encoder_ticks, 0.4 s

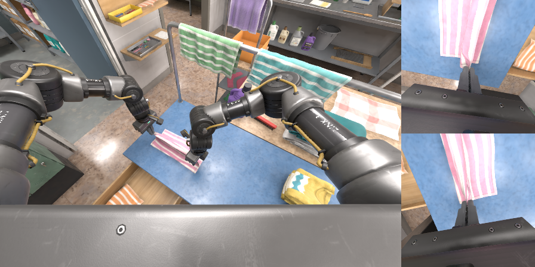R joints 76 -2 -112 97 -63 -22 129, 398 25 959, 7 12 -99, 84 -54 0, 2. L joints 82 27 -118 83 -58 -3 23, 543 255 960, 0 0 -100, -84 55 0, 2. Torso joints 945. Base. Head 0 58. Camera 119 0 1626, 53 0 -85, 0 -100 0
2907,2030,769,3155,1327,1795,3521,2,2985,2356,710,2987,1387,2013,2309,2,945,0,0,2048,2047,2709

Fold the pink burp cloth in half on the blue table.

2942,1979,786,3236,1269,1797,3659,4,3028,2436,718,3138,1351,1979,2362,4,944,0,0,2048,2048,2708
